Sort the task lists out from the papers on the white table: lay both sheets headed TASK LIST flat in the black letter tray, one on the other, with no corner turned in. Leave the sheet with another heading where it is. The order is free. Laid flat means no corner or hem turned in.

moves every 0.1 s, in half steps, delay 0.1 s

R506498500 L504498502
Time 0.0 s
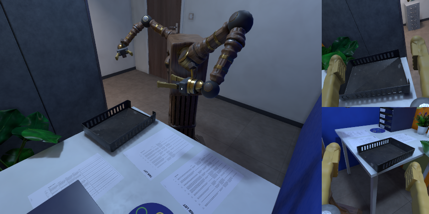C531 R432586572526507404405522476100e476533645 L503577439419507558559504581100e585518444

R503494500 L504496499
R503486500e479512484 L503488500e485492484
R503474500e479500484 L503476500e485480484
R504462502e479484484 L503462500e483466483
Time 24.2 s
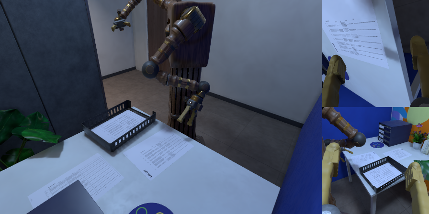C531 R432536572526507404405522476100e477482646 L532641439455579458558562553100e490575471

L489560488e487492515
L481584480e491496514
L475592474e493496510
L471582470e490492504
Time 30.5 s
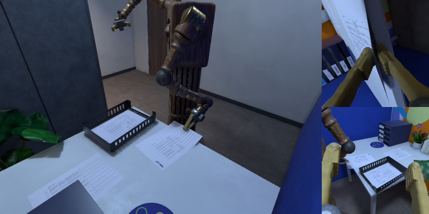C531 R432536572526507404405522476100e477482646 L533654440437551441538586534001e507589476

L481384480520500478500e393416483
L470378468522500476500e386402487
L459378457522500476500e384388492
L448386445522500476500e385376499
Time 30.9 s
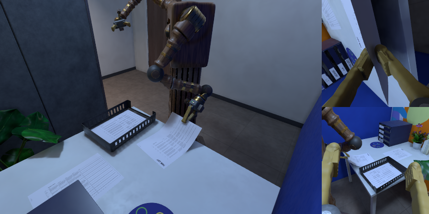C531 R432536572526507404405522476100e477482646 L530637437443564448547577543001e495579472

L438394438520498478500e388364507
L431400430517498481500e395346503
L428402428513498482500e403316488
L430400429510500485500e418308490
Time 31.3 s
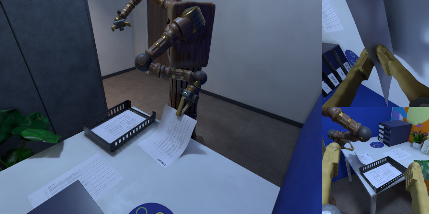C531 R432536572526507404405522476100e477482646 L518618427453577457557563553001e477556468

L435398432510500488500e430320511
L436394436507500490500e450326523
L438392438506500492500e461320529
L436390436506500494500e475316532
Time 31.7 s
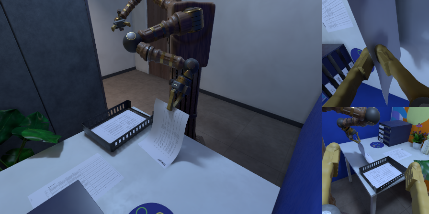C531 R432536572526507404405522476100e477482646 L508604417458582461560557556001e470536465

L434390436504500496500e492312535
L429390443501498499500e509308544
L420394454499496501500e524308554
L409398471496494504500e538316569
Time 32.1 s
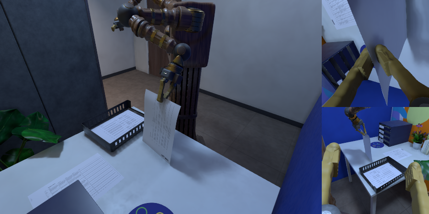C531 R432536572526507404405522476100e477482646 L495585406461585464562553558001e470499467

L398408486494492506500e549332578
L387428503493490507500e550362579
L378454520491490505500e546396572
L372474534493490504500e538426560
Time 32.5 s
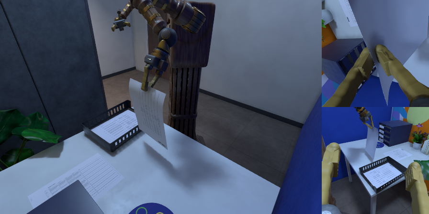C531 R432536572526507404405522476100e477482646 L481573404460583460558556559001e477478474

L370488546496492504500e529450547
L373494558496492504500e519468540
L377498565497494506500e509484536
L381500575498494504500e498498535
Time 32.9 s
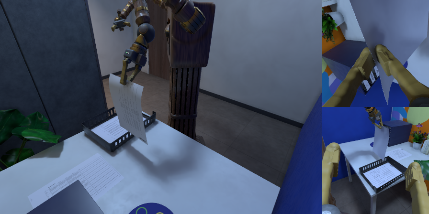C531 R432536572526507404405522476100e477482646 L457570411460580454553560559001e484466484

L385502579498494504500e488512539
L389504586e478524549
L396506591499496501500e472534554
L413506583
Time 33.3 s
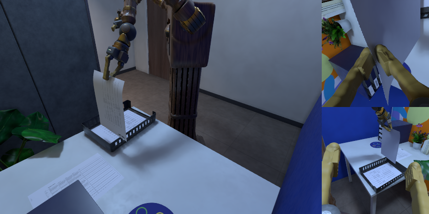C531 R432536572526507404405522476100e477482646 L440570422460578452550562560001e483466491

L432504571500498503500
L459504544
L481502524
hold
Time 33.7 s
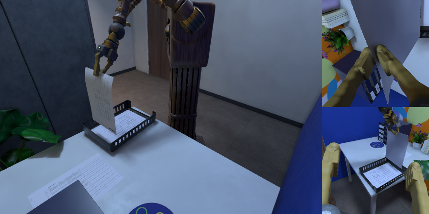C531 R432536572526507404405522476100e477482646 L427571433461578451549563560001e482468499

hold
hold
hold
hold
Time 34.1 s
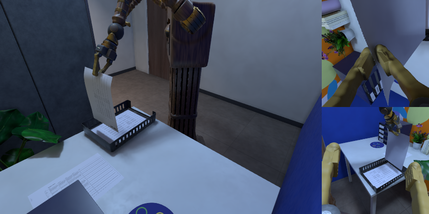C531 R432536572526507404405522476100e477482646 L426571434460578451549563561001e481469500

L504496496
hold
hold
L504496499
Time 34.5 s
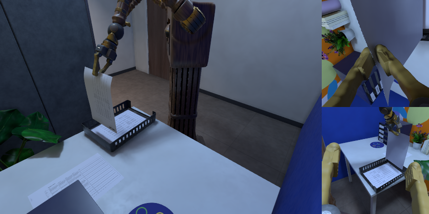C531 R432536572526507404405522476100e477482646 L426571434460578451549563561001e481469500

hold
hold
hold
L497528491
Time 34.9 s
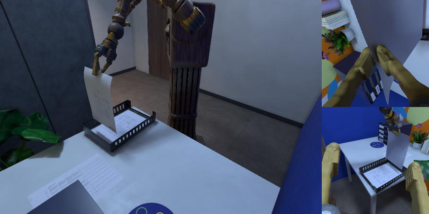C531 R432536572526507404405522476100e477482646 L426571434460578451549563561001e482468500

L490560484499500501500
L490594484496500504500
L499612493493500507500e429628512
L522610523490500507500e442626541
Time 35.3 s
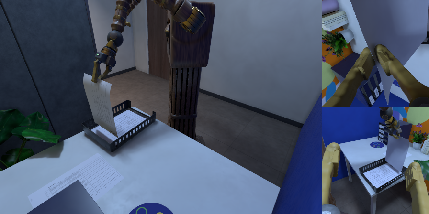C531 R432536571526507404405522477100e477482646 L424583432459576450548565560001e474480500

L547598552488500508500e460612560
L563588572490502510500e476598570
L570584579491500508500e484590565
L570584579491500508500e487584553
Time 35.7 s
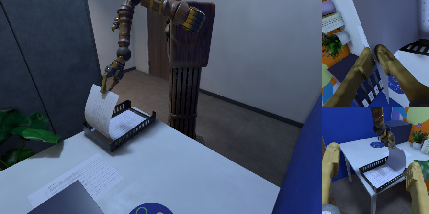C531 R432536572526507404405522476100e477482646 L431597440456572446545569556001e470491507

L572584578491500505500e489580538
L573586580490500507500e488578525
L573588577490500507500e487582512
L570588577490500507500e486588497
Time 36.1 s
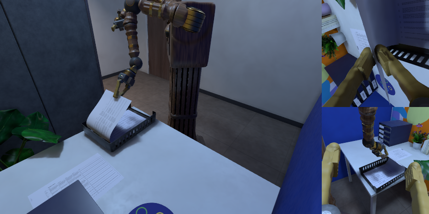C531 R432536572526507404405522476100e477482646 L441611453453568443543574553001e468502514

L569590575490500507500e485596478
Re478526482 L566594572490498507500e485602464
L562596565490498510500e488612453
L555596558490498510500e496622446
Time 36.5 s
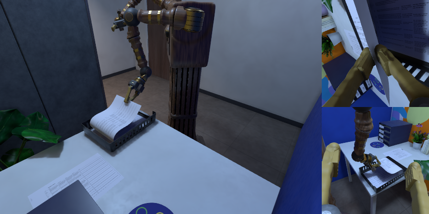C531 R432536572526507404405522477100e477482646 L452628467450562439539579548001e466521511

L548594548490500510500e505624453
L540588539e513612468
L533580532494500506500e519600474
L525568526e518580472
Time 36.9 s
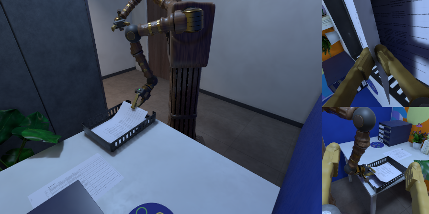C531 R432536572526507404405522477100e477482646 L458641473448557436536582544001e467535506

L521554519499500501515e516562476
L514536512
hold
hold
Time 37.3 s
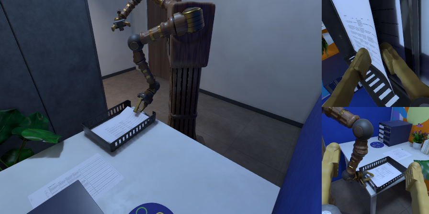C531 R432536572526507404405522476100e477482646 L461650476448556435535583543016e470548503

hold
hold
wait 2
L517498517
L530496535
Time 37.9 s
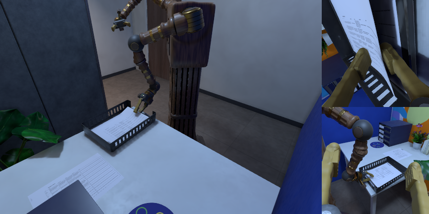C531 R432536572526507404405522476100e477482646 L461650476448556436535583544016e470548504

L543496548e507512510
L547492552500500500503e506514500
L552484558501500499500e504508504
L555472561504500496522e497492500
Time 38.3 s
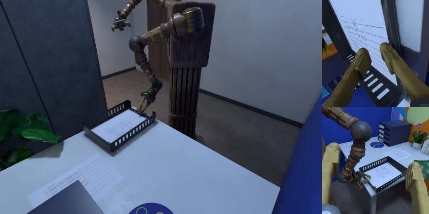C531 R432536572526507404405522476100e477482646 L467649484448556436535583544016e471550506

L545446551513500488500e479450487
L529422533522500482540e461404459
L514408514530500477534e455368438
L506408503535500473531
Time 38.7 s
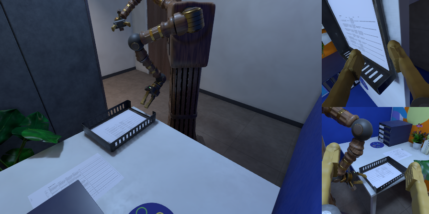C531 R432536572526507404405522476100e477482646 L473641491452565441541576550059e467539502

L503418500533498474500
L504430499527500477500
L504454502519500485500
hold
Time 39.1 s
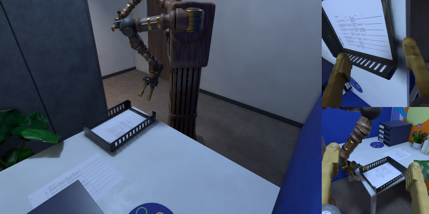C531 R432536572526507404405522476100e477482646 L473629492461579452549562561080e464524493

hold
L504496499
hold
hold
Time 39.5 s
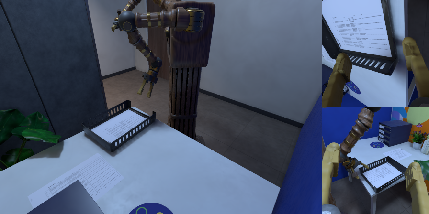C531 R432536572526507404405522476100e477482646 L473626492464582456552557564080e464519489

L504500499
hold
hold
hold
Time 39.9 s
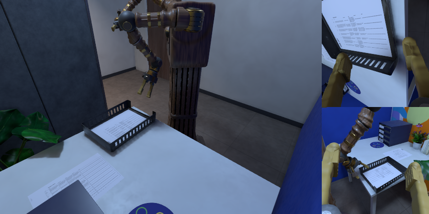C531 R432536572526507404405522476100e477482646 L473626492464582456552557564080e464519489

hold
hold
hold
hold
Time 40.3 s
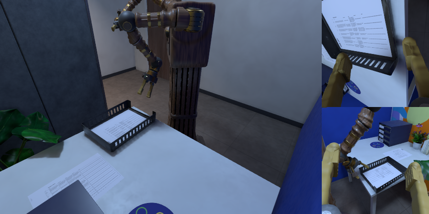C531 R432536572526507404405522476100e477482646 L473626492464582456552557564080e464519489

done
